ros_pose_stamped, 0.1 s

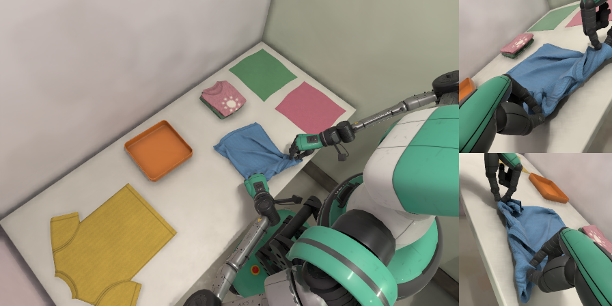R 290 -189 40, 7 23 -97, 75 63 20, 0, tips 14 39 124, 16 56 126, 6 45 66, -10 42 59, -22 41 53. L 311 6 38, 9 -25 -96, -85 49 -20, 0, tips 16 -42 124, 17 -57 125, 7 -44 65, -10 -41 59, -21 -40 54. Base. Camera 204 410 992, 26 -39 -88, -71 -69 10
right_pose: {position: {x: 0.2900, y: -0.1894, z: 0.0402}, orientation: {x: -0.413, y: -0.903, z: -0.118, w: 0.017}}
right_gripper: {position: 0.0000}
right_thumb: {thumb_x: 0.0142, thumb_y: 0.0388, thumb_z: 0.1241}
right_index: {index_x: 0.0160, index_y: 0.0562, index_z: 0.1256}
right_middle: {middle_x: 0.0064, middle_y: 0.0448, middle_z: 0.0657}
right_ring: {ring_x: -0.0100, ring_y: 0.0421, ring_z: 0.0585}
right_little: {little_x: -0.0217, little_y: 0.0409, little_z: 0.0529}
left_pose: {position: {x: 0.3106, y: 0.0060, z: 0.0378}, orientation: {x: 0.488, y: -0.862, z: 0.131, w: 0.025}}
left_gripper: {position: 0.0000}
left_thumb: {thumb_x: 0.0161, thumb_y: -0.0424, thumb_z: 0.1244}
left_index: {index_x: 0.0167, index_y: -0.0567, index_z: 0.1248}
left_middle: {middle_x: 0.0067, middle_y: -0.0442, middle_z: 0.0655}
left_ring: {ring_x: -0.0098, ring_y: -0.0411, ring_z: 0.0593}
left_little: {little_x: -0.0215, little_y: -0.0401, little_z: 0.0536}
base: {forward: 0.0000, left: 0.0000, turn_left: 0.000}

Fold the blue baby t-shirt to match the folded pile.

right_pose: {position: {x: 0.2898, y: -0.1894, z: 0.0404}, orientation: {x: -0.413, y: -0.903, z: -0.118, w: 0.017}}
right_gripper: {position: 0.0164}
right_thumb: {thumb_x: 0.0153, thumb_y: 0.0235, thumb_z: 0.1241}
right_index: {index_x: 0.0146, index_y: 0.0691, index_z: 0.1260}
right_middle: {middle_x: 0.0064, middle_y: 0.0442, middle_z: 0.0700}
right_ring: {ring_x: -0.0100, ring_y: 0.0403, ring_z: 0.0656}
right_little: {little_x: -0.0210, little_y: 0.0401, little_z: 0.0561}
left_pose: {position: {x: 0.3105, y: 0.0060, z: 0.0379}, orientation: {x: 0.488, y: -0.862, z: 0.131, w: 0.025}}
left_gripper: {position: 0.0162}
left_thumb: {thumb_x: 0.0150, thumb_y: -0.0235, thumb_z: 0.1239}
left_index: {index_x: 0.0147, index_y: -0.0694, index_z: 0.1252}
left_middle: {middle_x: 0.0067, middle_y: -0.0437, middle_z: 0.0712}
left_ring: {ring_x: -0.0098, ring_y: -0.0406, ring_z: 0.0647}
left_little: {little_x: -0.0208, little_y: -0.0386, little_z: 0.0592}
